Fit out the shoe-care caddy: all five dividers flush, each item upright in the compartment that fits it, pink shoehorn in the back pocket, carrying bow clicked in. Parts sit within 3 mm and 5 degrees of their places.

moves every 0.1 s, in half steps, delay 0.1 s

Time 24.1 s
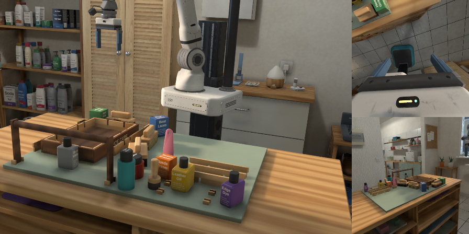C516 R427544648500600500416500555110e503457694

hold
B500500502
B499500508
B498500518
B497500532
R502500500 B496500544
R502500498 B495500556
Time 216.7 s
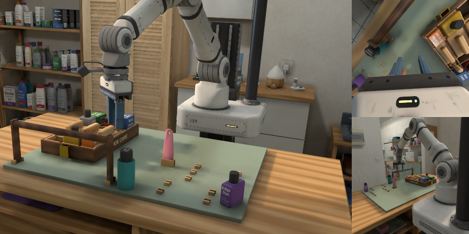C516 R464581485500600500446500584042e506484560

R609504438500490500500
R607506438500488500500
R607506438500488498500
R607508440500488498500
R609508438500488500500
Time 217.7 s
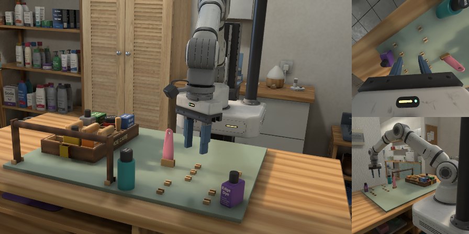C516 R519584454500600500431499572042e530495542

R584514452500490500500
R561514464
R536510479500496498500
R519508488
R508504497
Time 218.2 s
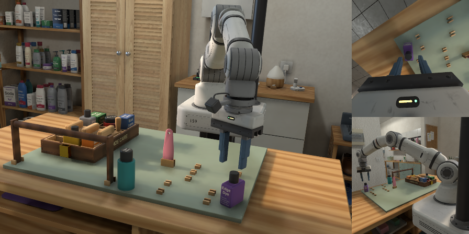C516 R538588443500600501426499567042e539507533

hold
R500500500
hold
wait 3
R500504502498502500500
R500510502500504500500
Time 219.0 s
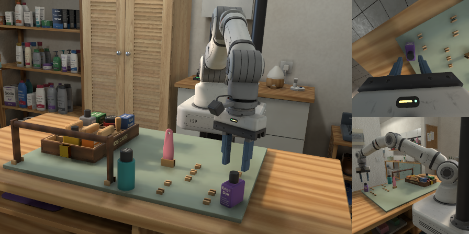C516 R539589443500600501425500567042e540508533

R500524502500504500500
R500534498
R500536500
R500528500
R500516500
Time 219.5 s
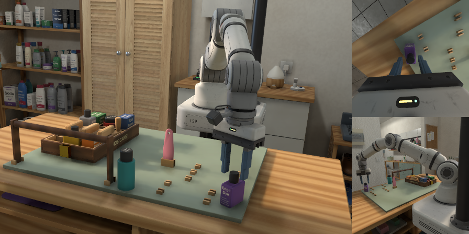C516 R539595443500600501427500568042e540510532

R500508500
R500502500
R500502502500500500475
hold
hold
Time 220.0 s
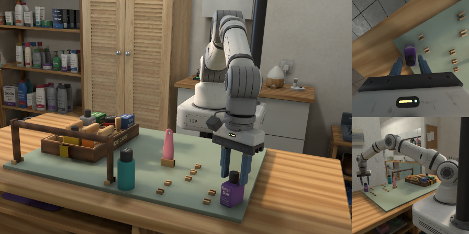C516 R539597443500600501427500568041e540510532

R500498500
hold
hold
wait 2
R500482500
R498464502
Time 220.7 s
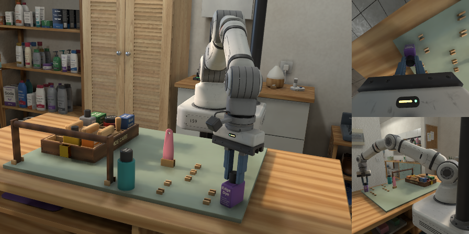C516 R539597443500600501427500568022e540510532

R489442511500504500500
R476428524500508500500
R456420546500516500500
R438422568500522500500
R423434583500526500500
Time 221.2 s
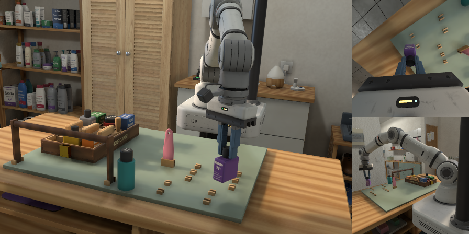C516 R533582449500600500432500574022e537500537

R417446588500528500500
R415456588502530500500
R416462590502530500500
R414468592502530500500
R412474592500530502500
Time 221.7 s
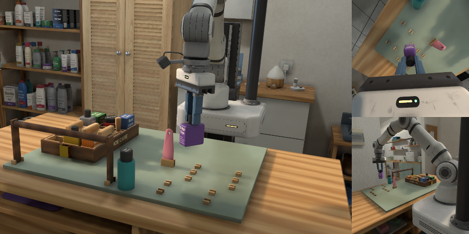C516 R512570471501600500453500588022e529480555

R412478592500530502500
R412480594500530500500
R412484594502532500500
R410486594502532500500
R410490592502530502500
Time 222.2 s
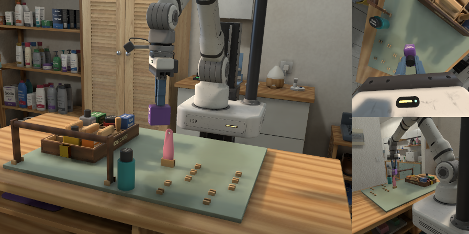C516 R489565495501600500478500598022e522469573

R410492594500530502500
R410498594500532500500
R412502594500532500500
R410506592502530500500
R410510592502530502500
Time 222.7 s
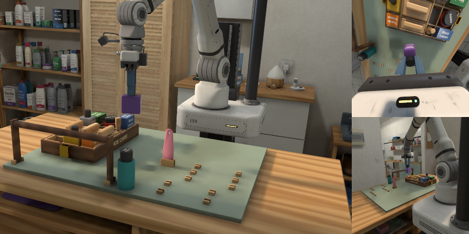C516 R467564518501600500506500600022e516464586

R412518592502530502500
R414526590500530500500
R421546583500528500500
R432564570500524502500
R458572544502514502500
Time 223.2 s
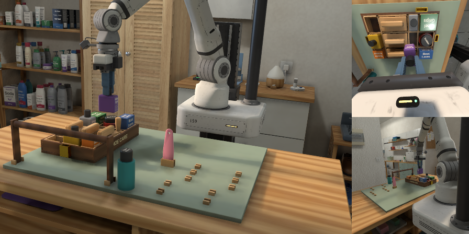C516 R445572540501600500531500595022e507465592

R483564516
R498544500
R502524498500500500500
R502508500
R500502500
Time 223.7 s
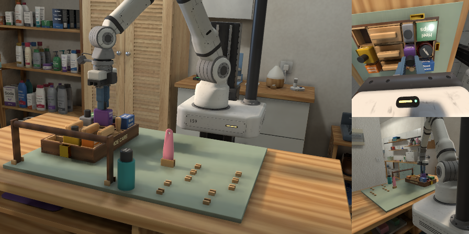C516 R442583544501600500535500594022e500469590

R500500500
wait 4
R500500500500502500500
R500502500498504500500
R500506500498504498500
R500508502
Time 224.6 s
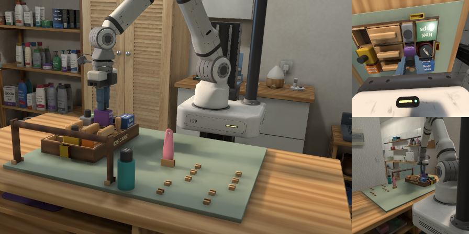C516 R442584544501600500536500593022e500469590

R500510500
R500512500
R500512500
R500512502
R500510500
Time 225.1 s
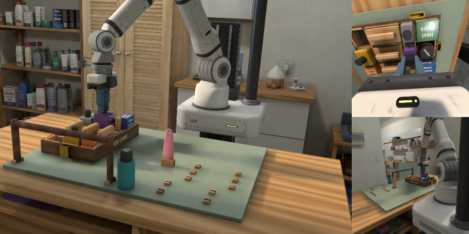C516 R442587544501600499537500593022e499470589

R500510500
R500512500
R500512500
R500512500
R502512500
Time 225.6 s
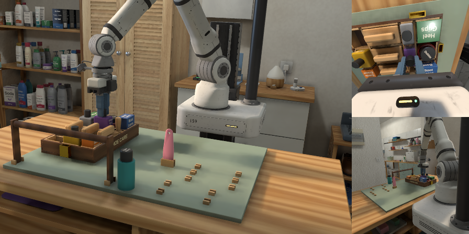C516 R442590544501600499537500593022e497471588

R502512500
R500510500
R500510500
R500508502
R500506502
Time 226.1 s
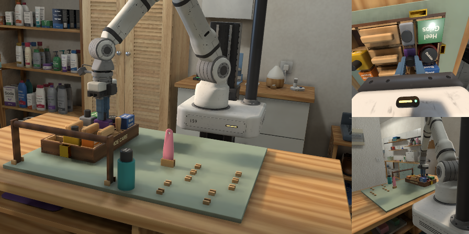C516 R442593544501600499537500593022e496472587

R500504500
hold
hold
hold
R500498502500500500510
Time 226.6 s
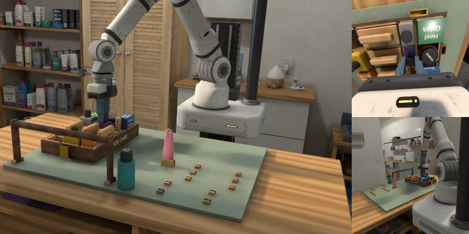C516 R442594544501600499537500593022e495472587

R500500500500500500509
R500500500
R500500500
hold
hold
R500474500
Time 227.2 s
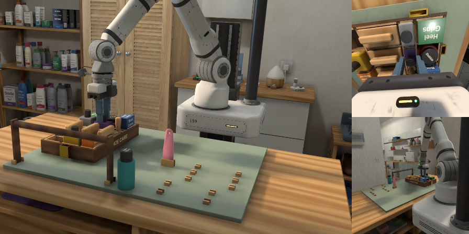C516 R442594544501600499537500593031e495472587

R501446494
R511426471
R523428442
R532446407500498500500
R540466388500498500521
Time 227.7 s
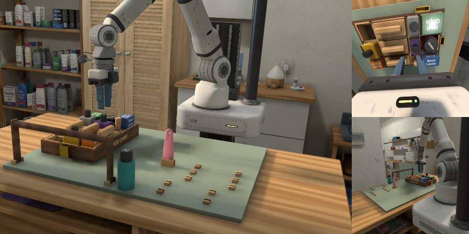C516 R445580536501600499537500593031e501469588

R545482377500498500500
R545486375500498500500
R545488375500498500500
R545488375500498500500
R545492375500498500500
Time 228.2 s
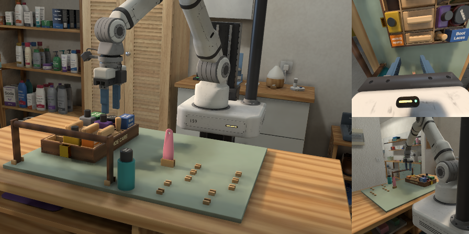C516 R456576505501600500535500594052e504474574

R545494375
R545498375498498500500
R545502375
R545510377500498500500
R542520384500498500500
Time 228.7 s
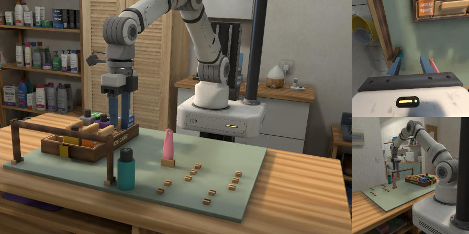C516 R467575474500600501534499594052e507487556

R532532411
R519538446498498500500
R508530477
R501520494
hold
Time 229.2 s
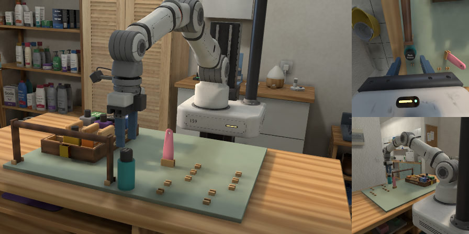C516 R474582458500600501532499595052e508504542

R500504500
R500500500
hold
hold
hold
hold
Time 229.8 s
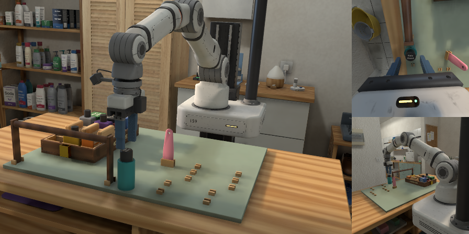C516 R474583457500600500532500595052e508504542

R500520502
R500538502
R500546502
R500536500
R500522500
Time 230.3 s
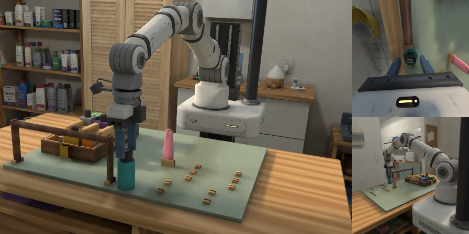C516 R474590458500600501532499595052e507506541

R500510500
hold
hold
R500500500500500500475
hold
hold
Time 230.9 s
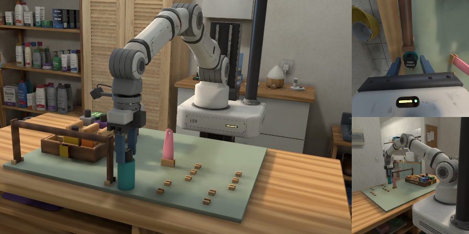C516 R473593458500600500532500595052e507507540

hold
hold
hold
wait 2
R500484500
R500464500
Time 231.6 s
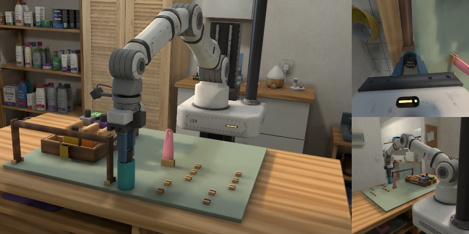C516 R473593458500600500532500595031e507507540

R500436500
R500414500
R500392500
R498378502
R487380513
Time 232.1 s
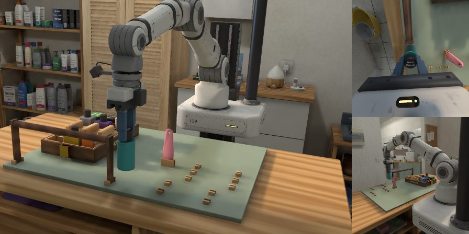C516 R473576457500600500532500595031e508502543

R470398527500496500500
R443438553500494500500
R418478576500490500500
R404502589500490500500
R402508589500490500500
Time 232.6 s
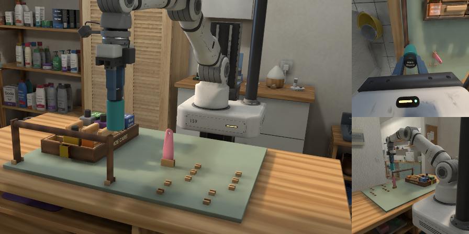C516 R463556467500600500528500596031e505494550

R403510587502490500500
R403514587502488500500
R404518589500488500500
R404522589500490500500
R405524587500490502500
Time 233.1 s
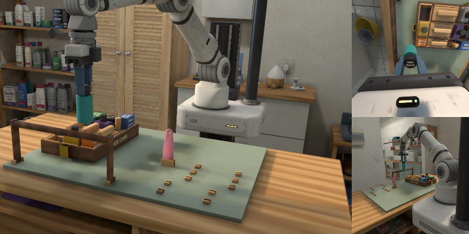C516 R438559489501600500519500598031e494489562

R407530585500490502500
R413546580500490502500
R424560571502492500500
R452568544502494500500
R481562516
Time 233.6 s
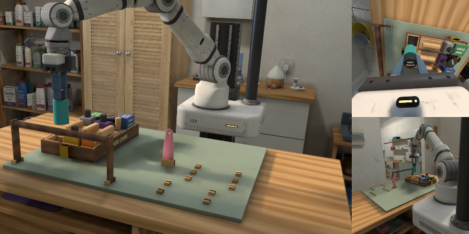C516 R416569509501600500510500599031e483491570

R500542500
R502522498
R500508500
hold
hold
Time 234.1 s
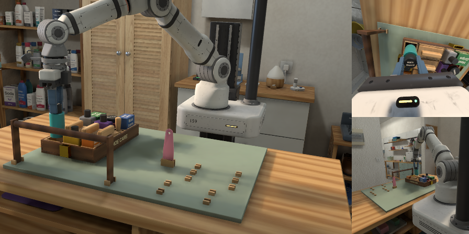C516 R413579511500600501509499600031e480494570

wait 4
R500500500
R500502500498500500500
R500506500
R500508500
R500512500
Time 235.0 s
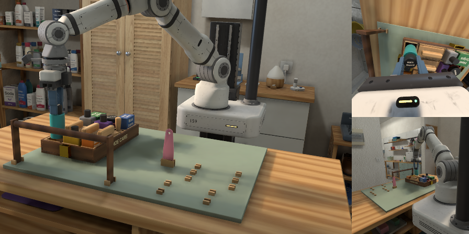C516 R413580511500600500509500600031e480494570

R500512500
R500512502
R500510502
R500510500
R500510500
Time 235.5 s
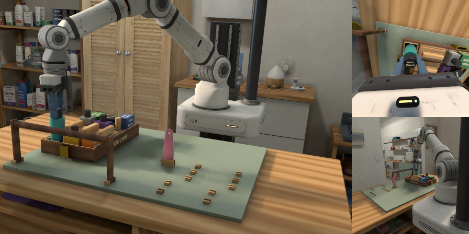C516 R413583511500600500509500600031e480494570

R500512500
R500512500
R500512500
R500510500
R500510502
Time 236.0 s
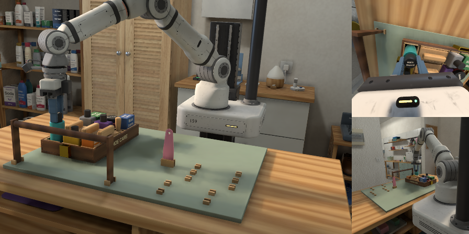C516 R413587511500600500509500600031e479496569

R500510502
R500510500
R500508500
R500506500
hold
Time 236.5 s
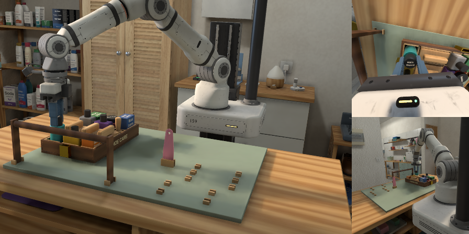C516 R413589511500600500509500600031e479497569

hold
hold
R502500500500500500512
hold
hold
R500500500
